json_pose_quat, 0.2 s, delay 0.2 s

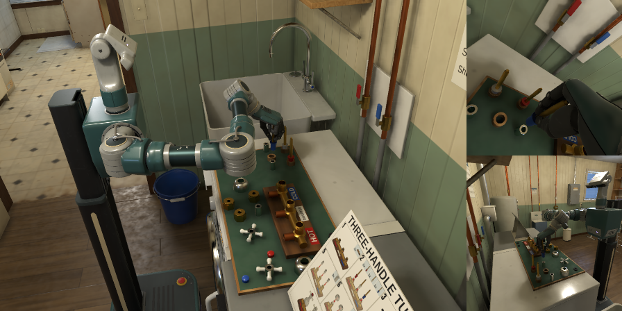R 557 65 147, 7 -2 -100, 99 -14 7, 0, tips 16 40 124, 24 54 125, 5 55 125, -10 41 57, -21 40 52. Base. Camera 296 -1163 903, 8 83 -55, 99 -13 -6
{"arm": {"position": [0.557, 0.065, 0.147], "rotation": [0.029, 0.755, 0.655, 0.021], "gripper": 0.000, "thumb": [0.016, 0.040, 0.124], "index": [0.024, 0.054, 0.125], "middle": [0.005, 0.055, 0.125], "ring": [-0.010, 0.041, 0.057], "little": [-0.021, 0.040, 0.052]}, "base": [0.000, 0.000, 0.000]}

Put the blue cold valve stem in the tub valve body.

{"arm": {"position": [0.551, -0.034, 0.166], "rotation": [0.028, 0.752, 0.659, 0.022], "thumb": [0.016, 0.052, 0.119], "index": [0.022, 0.048, 0.123], "middle": [0.006, 0.049, 0.121], "ring": [-0.011, 0.042, 0.057], "little": [-0.021, 0.041, 0.052]}}
